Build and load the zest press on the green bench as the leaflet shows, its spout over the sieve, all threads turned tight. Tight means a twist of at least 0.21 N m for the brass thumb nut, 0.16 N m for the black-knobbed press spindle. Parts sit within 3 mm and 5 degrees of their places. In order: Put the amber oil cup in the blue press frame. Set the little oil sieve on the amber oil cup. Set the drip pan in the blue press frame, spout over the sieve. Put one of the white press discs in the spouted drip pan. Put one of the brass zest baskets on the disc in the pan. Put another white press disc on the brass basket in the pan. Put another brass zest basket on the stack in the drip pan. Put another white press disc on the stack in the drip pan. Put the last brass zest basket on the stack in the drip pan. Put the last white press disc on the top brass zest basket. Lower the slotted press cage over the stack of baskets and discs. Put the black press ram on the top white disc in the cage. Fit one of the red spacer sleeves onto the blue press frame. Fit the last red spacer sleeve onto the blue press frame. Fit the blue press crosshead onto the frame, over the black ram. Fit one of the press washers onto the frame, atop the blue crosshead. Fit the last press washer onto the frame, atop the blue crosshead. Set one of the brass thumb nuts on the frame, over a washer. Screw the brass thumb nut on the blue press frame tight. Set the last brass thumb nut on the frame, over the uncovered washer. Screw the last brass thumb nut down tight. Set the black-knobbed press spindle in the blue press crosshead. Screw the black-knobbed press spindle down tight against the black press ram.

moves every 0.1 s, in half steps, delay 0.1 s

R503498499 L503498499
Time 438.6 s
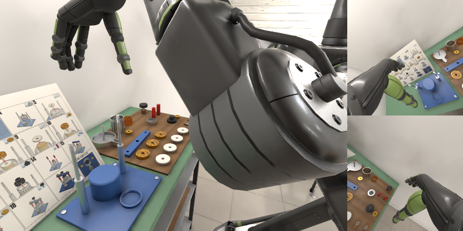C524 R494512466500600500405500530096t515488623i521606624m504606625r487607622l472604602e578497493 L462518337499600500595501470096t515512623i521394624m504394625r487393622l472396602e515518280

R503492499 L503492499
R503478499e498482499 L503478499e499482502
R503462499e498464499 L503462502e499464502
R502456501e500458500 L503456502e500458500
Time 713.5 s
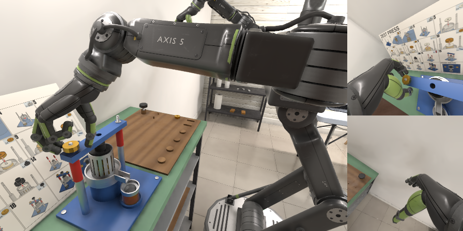C524 R510503520500600500407501537096t515488623i521606624m504606625r487607622l472604602e596487541 L448555325501600499590499543040t515481625i524426625m506426625r490460566l479461559e542509307

L503498502498420499500
L501498503497444501500
hold
L504498500500496500500
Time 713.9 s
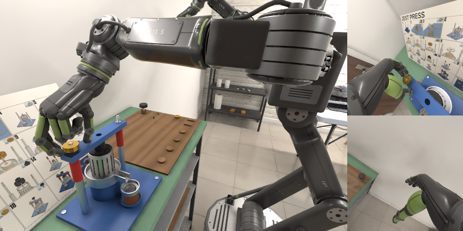C524 R509503520501600500407501537096t515488623i521606624m504606625r487607622l472604602e596487541 L448555326501600498566501575040t515481625i524426625m506426625r490460566l479461559e535507313

hold
Lt500496500i500502501m500503501
Lt500494500i500504501m500505501
Li500504500m500505500
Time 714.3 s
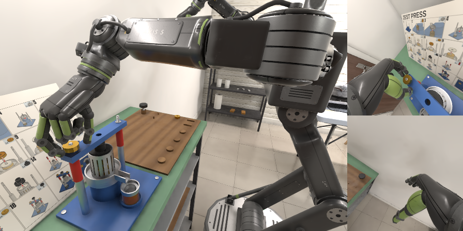C524 R510503520500600500407500537096t515488623i521606624m504606625r487607622l472604602e596487541 L448555326501600499566500575035t515478625i524428626m506428626r490460566l479461559e535507313

Lt500495500i500506500m500506500
Lt500495500i500506500m500506500
Lt500495500i500501500m500501500
Lt500495500m500500499
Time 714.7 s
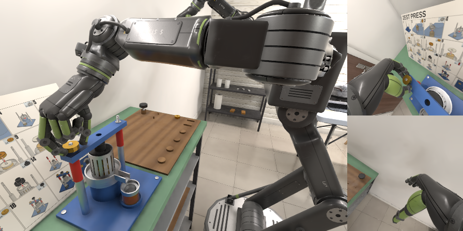C524 R509503520501600500407501537096t515488623i521606624m504606625r487607622l472604602e596487541 L448555325501600499566500575025t515472625i524432626m506433626r490460566l479461559e535507313

Lt500500499i499502500m500502499
Lt501490497i499509498m500509497r500500499l500500499
Lt502478492i498516496m500515495r500500497l501500498
Lt504467486i497521493m499519492l501500497
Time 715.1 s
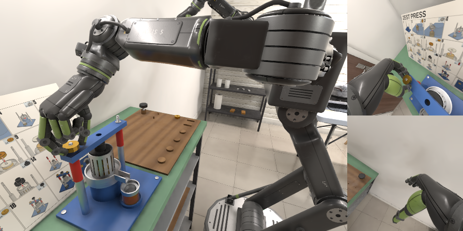C524 R509503520500600500407501537096t515488623i521606624m504606625r487607622l472604602e596487541 L448555326501600499566500575022t515470624i524432626m506433626r490460565l478461559e535507313

Li497519494r500500497
L505496503500502500500r500500497l501499497
L503496502501524498500
L503496502501554498500r500500497l500500498
